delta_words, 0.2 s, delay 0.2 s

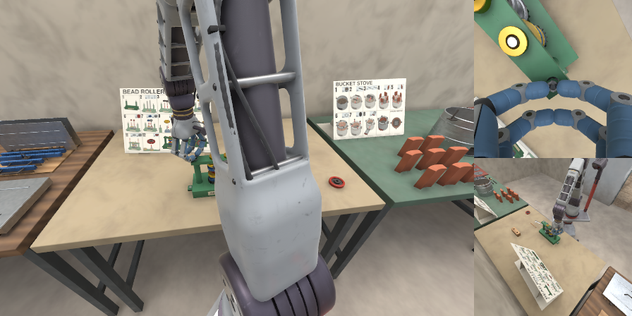R -158 385 521, 0 100 0, -49 0 -87, 7, tips 18 -11 130, 18 12 131, -18 6 129, -18 -5 130. Head -56 37. Camera 530, 0 60 80, 100 0 0

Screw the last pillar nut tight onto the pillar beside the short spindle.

R right 11 down 1 away 8 cw 48 close 7t500507496i500486493m500490494r500510493 E501500
